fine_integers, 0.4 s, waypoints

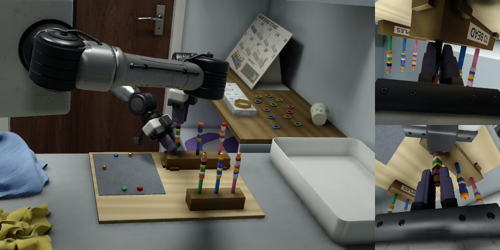R 493 128 181, 0 0 -100, 71 70 0, 11. L 487 138 77, 40 -71 -59, 87 49 0, 10. Base. Camera -179 -1295 831, 41 82 -39, 91 -40 11
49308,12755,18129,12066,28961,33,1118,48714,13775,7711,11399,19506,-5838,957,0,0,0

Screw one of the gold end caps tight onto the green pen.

49299,12733,18026,17763,25859,3,2617,48679,13747,7696,11387,19525,-5823,496,1,-5,1
